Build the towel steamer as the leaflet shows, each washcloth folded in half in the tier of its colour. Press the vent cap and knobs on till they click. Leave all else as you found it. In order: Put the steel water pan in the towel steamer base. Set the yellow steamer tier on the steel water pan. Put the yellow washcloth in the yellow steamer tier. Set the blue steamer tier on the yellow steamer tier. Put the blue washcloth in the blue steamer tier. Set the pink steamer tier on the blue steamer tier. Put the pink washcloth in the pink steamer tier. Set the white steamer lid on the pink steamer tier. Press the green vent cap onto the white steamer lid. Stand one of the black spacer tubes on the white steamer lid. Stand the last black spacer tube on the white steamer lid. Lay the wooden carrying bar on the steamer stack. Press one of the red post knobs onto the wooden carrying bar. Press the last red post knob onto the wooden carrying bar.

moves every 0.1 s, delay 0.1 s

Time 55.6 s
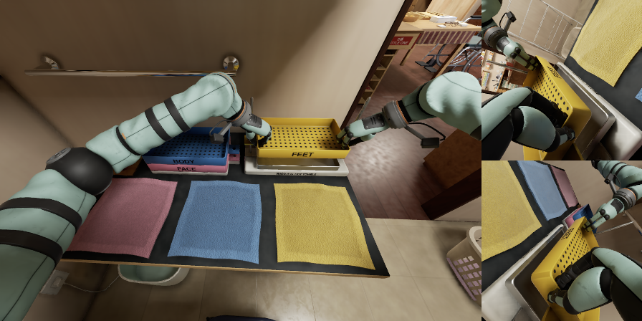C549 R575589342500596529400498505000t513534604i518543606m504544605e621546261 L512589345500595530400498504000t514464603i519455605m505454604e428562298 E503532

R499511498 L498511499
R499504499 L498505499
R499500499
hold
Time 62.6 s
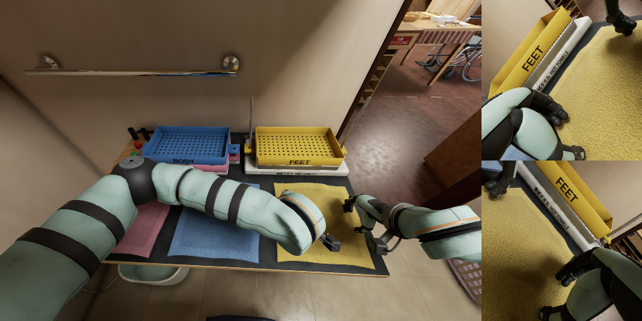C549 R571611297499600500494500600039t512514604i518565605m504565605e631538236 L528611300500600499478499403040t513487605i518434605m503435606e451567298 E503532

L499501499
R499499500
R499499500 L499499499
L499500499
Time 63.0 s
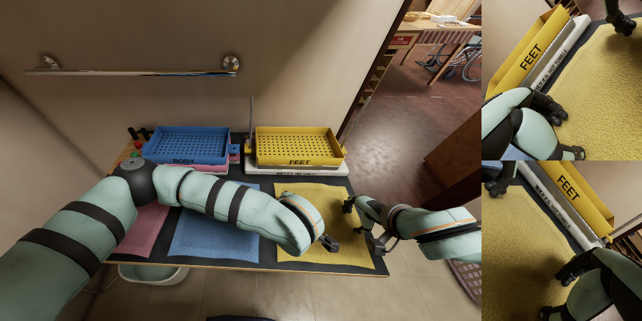C549 R571612297499600500494500600039t512514604i518565605m504565605e631539237 L528612300500600499478500403040t513487605i518434605m503435606e451568298 E503532

R500499499 L499500499
R500500499 L499500499
L499500499
L499500499
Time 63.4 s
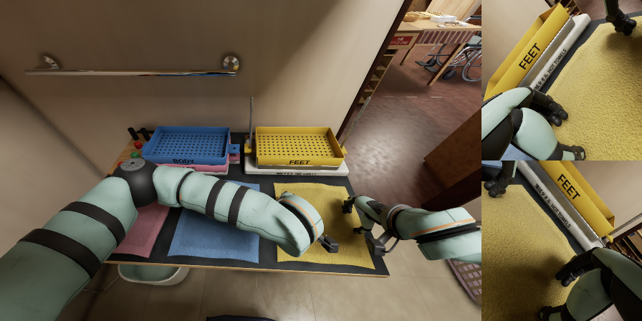C549 R571613297499600500494500600039t512514604i518565605m504565605e631539237 L528613300500600500478500403040t513487605i518434605m504435605e451568298 E503532

R499499499 L499500499
R499500499 L499501499
hold
Lt500499500
Rm499500500
Rt500499501
hold
R499499499t500502501i500498500m500497500 Lt500497500i500503500m500503500
Rt500505500i500495500m500495500 Lt500494500i500505500m500505500
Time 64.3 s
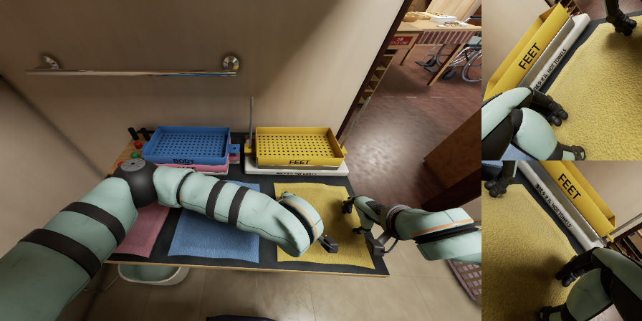C549 R571613297499600500494500600039t512514605i518565605m503565605e631539237 L528613300500600500477500403040t513487605i518434605m504435605e451569298 E503532

R499500499t500505500
Rt501506500i500495500m500495500 Li500506500m500505500
Rt501506500i500495500m500494500 Lt500495500i500506500m500506500
Ri500495500 Lt500495500i500506500m500501500
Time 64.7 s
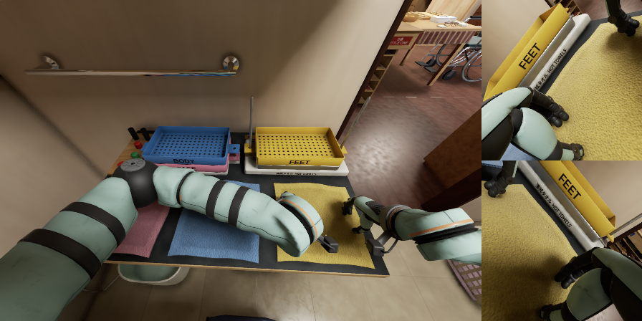C549 R571613297499600500494500600033t512516605i518561605m503562606e631539237 L528613301500600500477500403034t513484605i518437606m504436606e451569298 E503532

Rt500507499i500495500m500494499 Lt500495500i500507500
Rt500508499i500494500m500494499 Lt500494499i500508499
Ri500494499m500494499 Lt500493499i500509499
Rt500507500i500494500m500495500 L499500499i500504499
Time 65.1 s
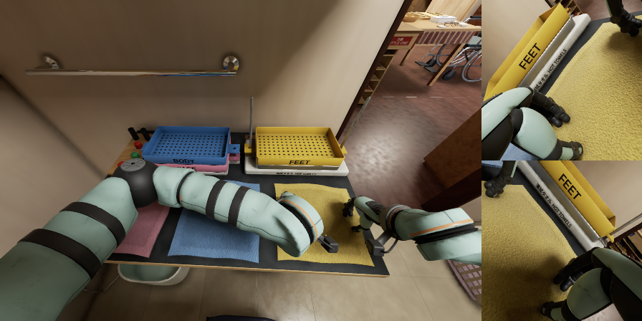C549 R571613297499600500494500600024t512520605i518557606m503557605e631539237 L528613301500600500478500403030t513481605i518441606m504436606e451569298 E503532

Ri500493500m500495500
Rt501504500m500495500 Lt500496500
Rt501501499i500492499m500494499 L499501499t500496500
Ri500491499m500494500
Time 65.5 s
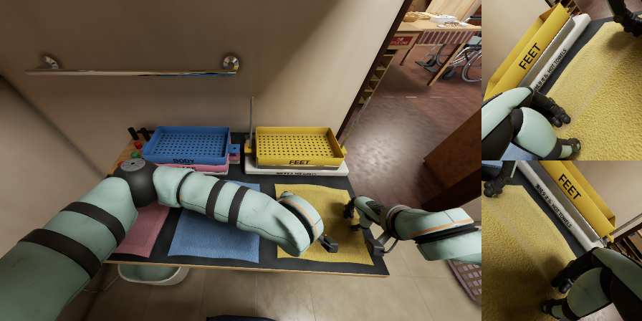C549 R571613297499600500494500600018t512522606i518552606m503552606e631539237 L528613301500600500478500403025t513477605i518443606m504436606e451568298 E503532

Ri500492499m500494500 Lt500495500
Ri500492499m500495500 Lt500494500
R500501499i500492499m500494500
Ri500492498m500494500 Lt500493498i500504499m500502499
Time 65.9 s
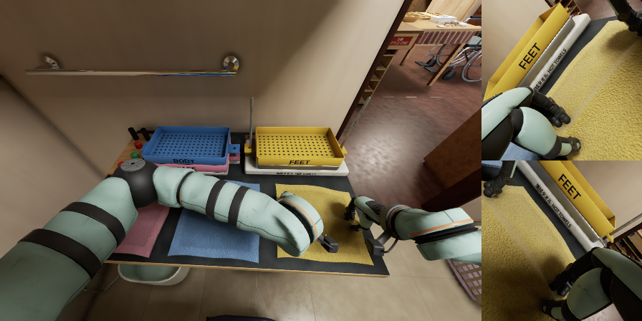C549 R571613297499600500494500600013t513521605i518546606m503547606e631539237 L528613301500600500477500403024t513476605i518442606m504436606e451569298 E503532

R499500499t500502500m500494500 Lt501483494i499512497m500507498
Rt500509498i499495498m500497498 Lt503474489i499518494m500510497
Rt502519495i498491496m501494496 L500500499t503474488i499518493m500510497
Rt503528490i498485492m501491494 Lt502483492i500513495
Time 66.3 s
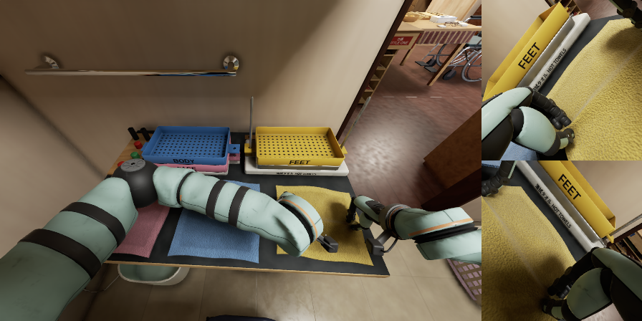C549 R571613297499600500494500600005t512523604i517538604m503544606e631539237 L528613301500600500477500403004t514463601i517449604m504443603e451569297 E503532

R500500498t503528489i498485492m501490495 L499500498i500513495
Lm500502500
Ri499484491 Lt502484492i499515495m500503500
Rt503526489i497483491m501491496
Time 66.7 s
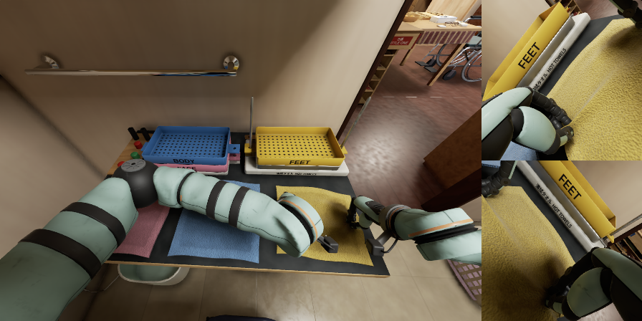C549 R571613297499600500494500600000t513528604i518538604m503541604e631539237 L529613300500600500478500403002t514462601i518449604m504446603e451569297 E503532

R500501499 L499501499m500504499
Lt502483491i499516494m500504499
Rt502527488m501491495
Lm500504499
L500501498t501482491
R501500498m502491496 Lm500504499
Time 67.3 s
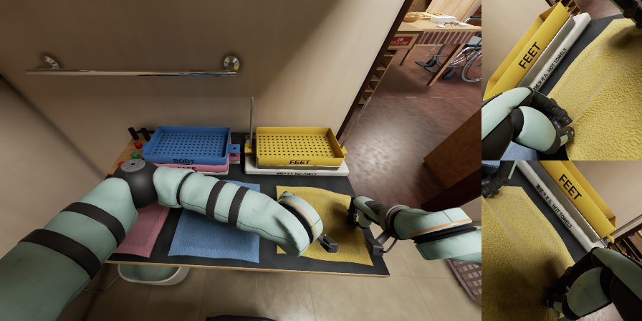C549 R571613297499600500494500600000t513528604i518538604m502539604e631540238 L529614301500600500478500403001t515462602i519450605m504447603e451569298 E503532

hold
hold
R500501499 L500500498
Li498517493m500505498
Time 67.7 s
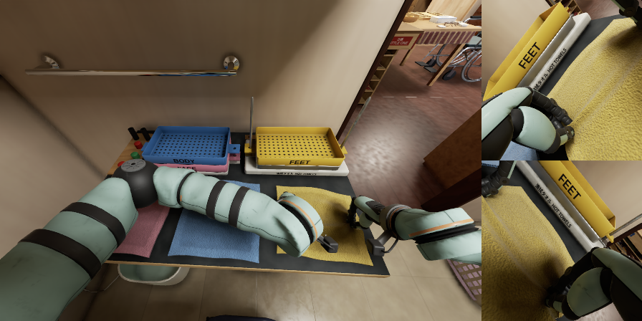C549 R571613297500600500494500600000t514528604i518538604m505540605e631539237 L528613301500600500478500403001t515462602i519449605m504446604e451569298 E503532

L500501498500500500500
Lt501481490
R499500498
hold
Lm500504499
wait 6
R500501499 L500500498
hold
hold
R499496499 L500496499
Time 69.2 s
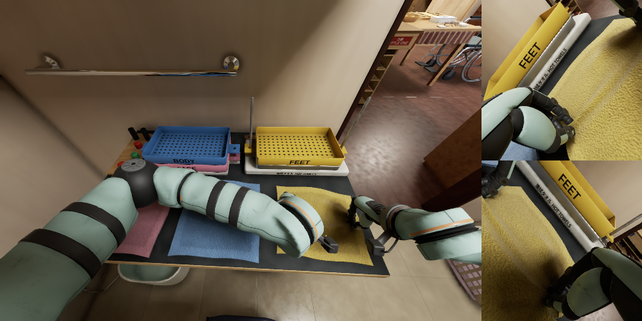C549 R571613297500600500494500600000t514528604i518538604m505540605e631539237 L528613301500600500478500402001t516462602i521450605m503447604e451569298 E503532

R499492498 L500491499
R500486499 L500485499
R499480500e501498494 L499481499
R498478500e503505492 L498479499
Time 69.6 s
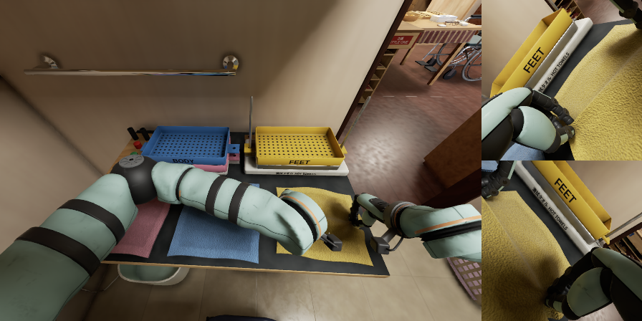C549 R571609297499600500494500600000t514528604i518538604m505540605e631537236 L528609300500600500478500403000t516462602i521450605m503447604e451566298 E503532

R499479500e502509492 L498479501
R499479501 L499478502
R498481503 L498481503
R498478505 L498479504
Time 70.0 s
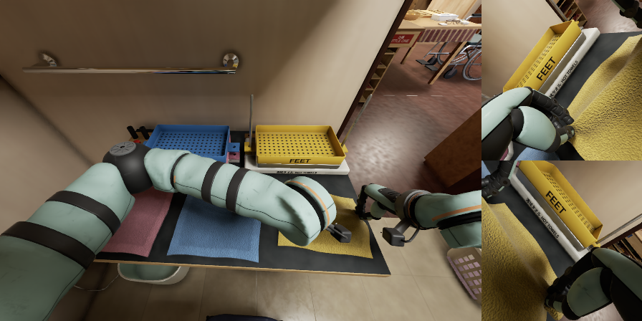C549 R571599297499600500494500600000t514528604i518538604m505540605e632537232 L528599301500600500478500403000t515461602i521450605m503447604e451560299 E503532

R498480504 L497480503m501504498
R498480504 L497479504
R498480504 L498480504
R498480504 L498480504
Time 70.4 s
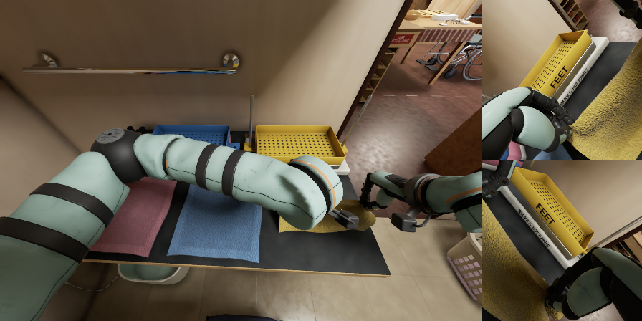C549 R570591299499600500494500600000t514528604i518538604m505540605e631534232 L528591303500600500478500403000t513460601i521451605m504448604e450553300 E503532

R498479504 L498480504
R498479504 L498480504
R497480504 L498480504
R498484503 L498484503
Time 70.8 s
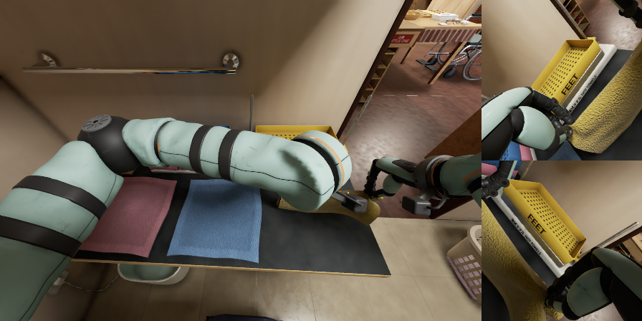C549 R570583302500600500494500600000t514528604i518538604m505540605e631532232 L527583305500600500478500403000t513459601i521451605m504448604e450547301 E503532

R499489502 L498488502e499498499
R499493501 L498493501
hold
hold
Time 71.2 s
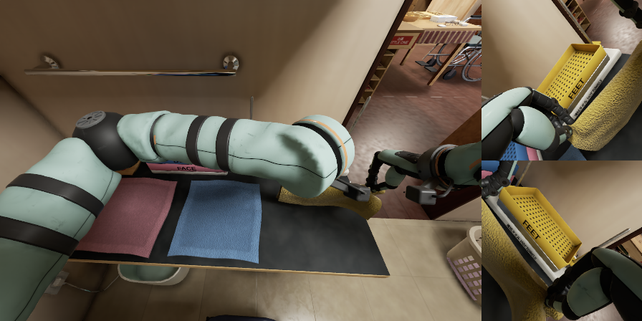C549 R570580303499600500494500600000t514528604i518538604m505540606e631532234 L527580307500600500478500403000t513459601i521451605m504448604e449545301 E503532

hold
hold
hold
hold
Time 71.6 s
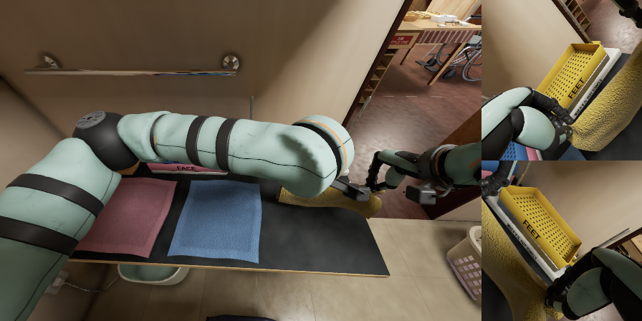C549 R570580303499600500494500600000t514528604i518538604m505540606e631532234 L527580307500600500478500403000t513459601i521451605m504448604e449545301 E503532

hold
hold
hold
hold
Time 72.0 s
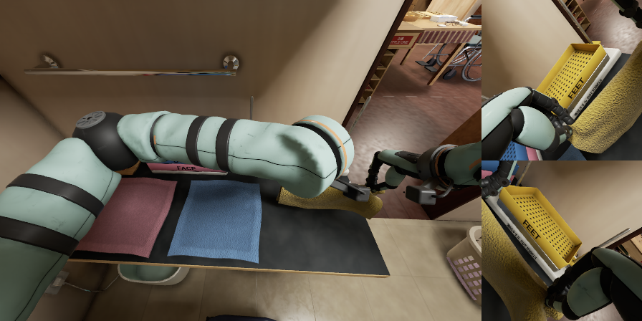C549 R570580303499600500494500600000t514528604i518538604m505540606e631532234 L527580307500600500478500403000t513459601i521451605m504448604e449545301 E503532

hold
hold
hold
hold
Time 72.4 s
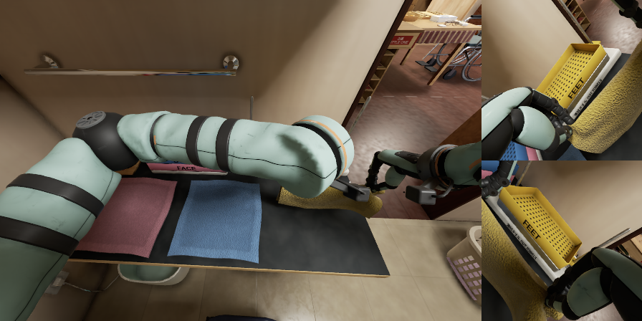C549 R570580303499600500494500600000t514528604i518538604m505540606e631532234 L527580307500600500478500403000t513459601i521451605m504448604e449545301 E503532

hold
hold
hold
hold
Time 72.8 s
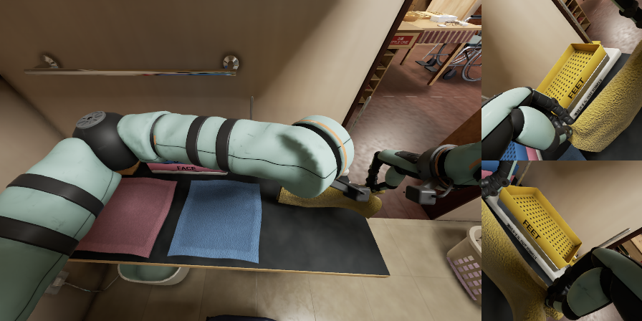C549 R570580303499600500494500600000t514528604i518538604m505540606e631532234 L527580307500600500478500403000t513459601i521451605m504448604e449545301 E503532

hold
hold
hold
hold
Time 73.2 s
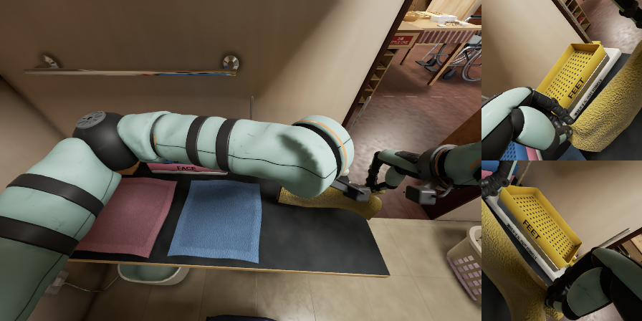C549 R570580303499600500494500600000t514528604i518538604m505540606e631532234 L527580307500600500478500403000t513459601i521451605m504448604e449545301 E503532

hold
hold
hold
hold
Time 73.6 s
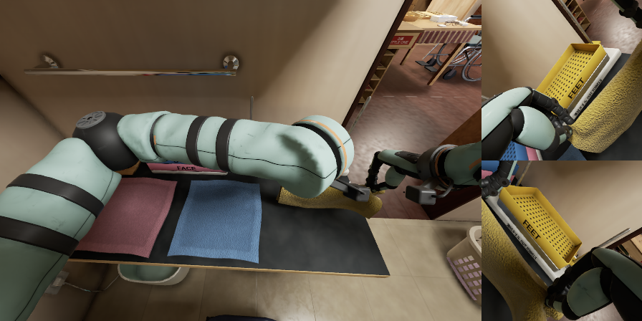C549 R570580303499600500494500600000t514528604i518538604m505540606e631532234 L527580307500600500478500403000t513459601i521451605m504448604e449545301 E503532

hold
R498497503 L498497502
R497496507501500500500 L497495505501499500500
R495494512502499499500 L495494509502499500500
